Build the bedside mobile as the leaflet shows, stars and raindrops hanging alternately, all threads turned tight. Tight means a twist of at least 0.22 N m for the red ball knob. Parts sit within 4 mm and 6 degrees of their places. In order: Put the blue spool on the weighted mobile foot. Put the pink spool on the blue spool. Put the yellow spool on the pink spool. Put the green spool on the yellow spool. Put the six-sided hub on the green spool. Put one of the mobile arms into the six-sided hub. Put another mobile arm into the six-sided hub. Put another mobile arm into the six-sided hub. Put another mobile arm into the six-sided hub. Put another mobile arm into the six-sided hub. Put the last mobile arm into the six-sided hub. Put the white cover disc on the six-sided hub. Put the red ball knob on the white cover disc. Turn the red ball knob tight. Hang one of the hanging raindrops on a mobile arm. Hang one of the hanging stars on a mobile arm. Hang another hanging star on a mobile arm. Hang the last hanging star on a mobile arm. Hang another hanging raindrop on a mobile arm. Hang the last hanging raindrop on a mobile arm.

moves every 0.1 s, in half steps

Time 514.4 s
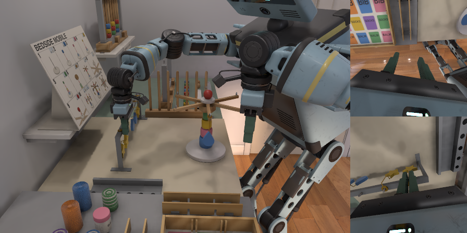C525 R449625486500600500494500400004e494552546 L543583406500600500534500594050e605552367

R500502500
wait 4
R501488498
R503474500
R513466501
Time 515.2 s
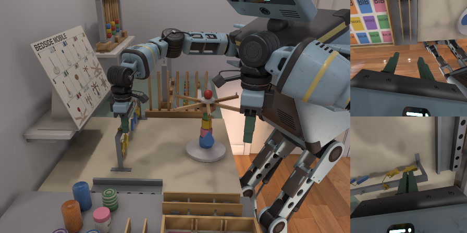C525 R450622486500600500494500400003e494551547 L543583406500600500534500594050e605552367

R525470498e501468517
R535474496500496500500e501468517
R539480497500490500500e501472520
R537480497500474500500
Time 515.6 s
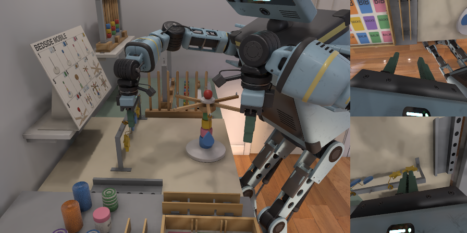C525 R457616485500600500498500400003e494544551 L543582406500600500534500594050e605552367

R534486500501456498500
R531484501500440500500
R528482501500428500500
R527482499500422500500
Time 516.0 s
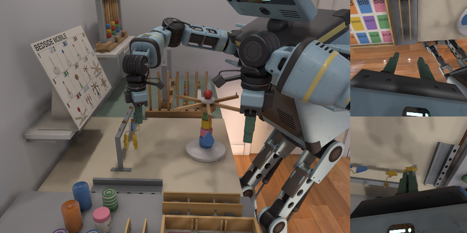C525 R464613485500600500540500408003e494542554 L543583406500600501534500594050e605552367

R526484501500422500500
R524486500500422500500
R521488500500420500500
R520488501500420500500e501496508
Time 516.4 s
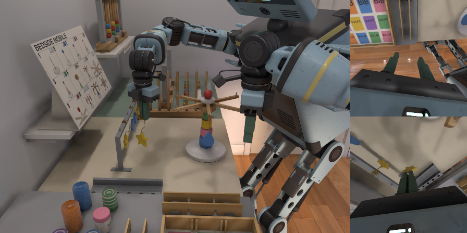C525 R469610485500600500585500448003e493541557 L543583406500600501534500594050e605552367

R520488501500422500500e500492506
R521486500500422500500
R520484501500422500500
R520490501500422500500
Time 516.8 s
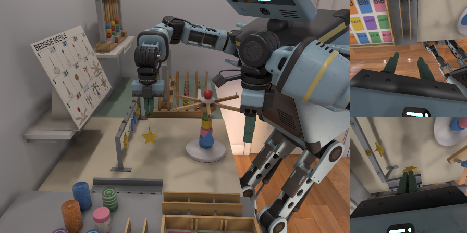C525 R473607485500600499600500497003e493540559 L543582406500600500534500594050e605552367

R518488500500420500500
R520488501500420500500
R521488500500422500500
R520488501500422500500e502492504
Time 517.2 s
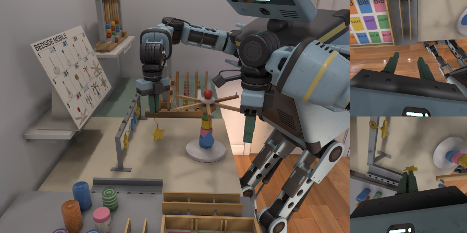C525 R478604486500600499579501561003e493541561 L543583406500600500534500594050e605552367

R520488501500420500500e500496506
R520488501500420500500e500498506
R521490503502422501500
R520488501500426500500
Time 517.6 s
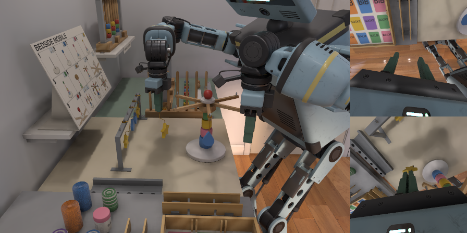C525 R482602486500600499538501593003e493540562 L543583406500600500534500594050e605553367

R520492501500430500500
R517494502500436500500
R517496502502444501500
R516498503502452501500
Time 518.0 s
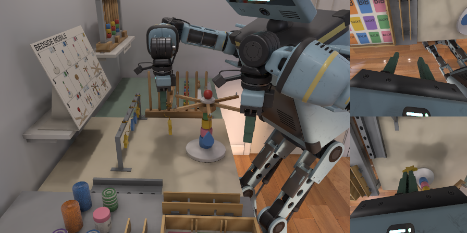C525 R486600486500600500482500598003e493541563 L543583406500600500534500594050e605553367

R514498502500458500500
R511498502500466500500
R510498501500474500500
R506498500500486500500
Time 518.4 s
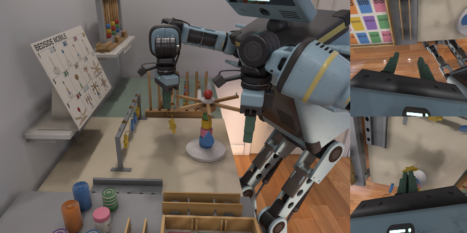C525 R489599487500600500457500590003e493542564 L543583406500600500534500594050e605553367

hold
hold
R507500504500500500500e502494501
R513502506e502492501
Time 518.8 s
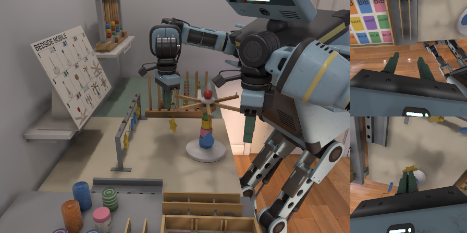C525 R490599487500600500455500589003e493541564 L543583406500600500534500594050e605553367

R515504505500498500500
R512508505
R507516504
R502518501
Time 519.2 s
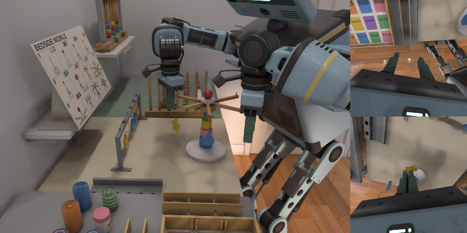C525 R493601488500600500454500589003e493542565 L543583406500600500534500594050e605553367

R498518499
R498516499
hold
hold
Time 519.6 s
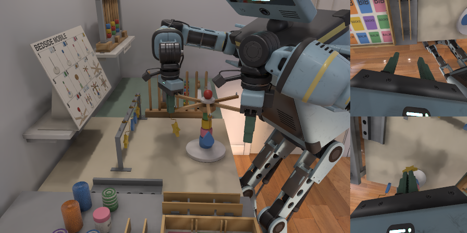C525 R492604488500600500454500589003e492543565 L543583406500600500534500594050e605553367

hold
R502502501500500500515
hold
R500502500
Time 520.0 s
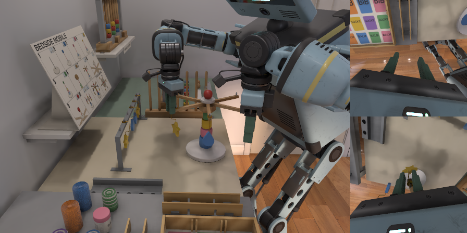C525 R493604488500600500454500589018e492543565 L543583406500600500534500594050e605553367

hold
R501496498
R501478498
R500458500500502500500
